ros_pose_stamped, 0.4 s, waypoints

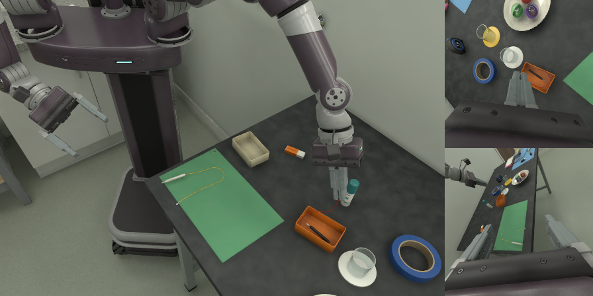R 398 42 248, 39 82 -42, 74 -55 -38, 94. L 485 621 188, 46 20 -87, -33 -86 -38, 1. Camera 938 386 806, -68 -4 -73, -6 100 0
right_pose: {position: {x: 0.3982, y: 0.0424, z: 0.2480}, orientation: {x: -0.793, y: -0.284, z: -0.383, w: 0.380}}
right_gripper: {position: 0.0940}
left_pose: {position: {x: 0.4849, y: 0.6209, z: 0.1880}, orientation: {x: -0.943, y: 0.211, z: -0.208, w: 0.153}}
left_gripper: {position: 0.0010}

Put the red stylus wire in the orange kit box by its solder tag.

right_pose: {position: {x: 0.3982, y: 0.0425, z: 0.2479}, orientation: {x: -0.792, y: -0.284, z: -0.383, w: 0.380}}
left_pose: {position: {x: 0.5214, y: 0.6426, z: 0.1329}, orientation: {x: -0.950, y: 0.210, z: -0.186, w: 0.139}}
left_gripper: {position: 0.0000}
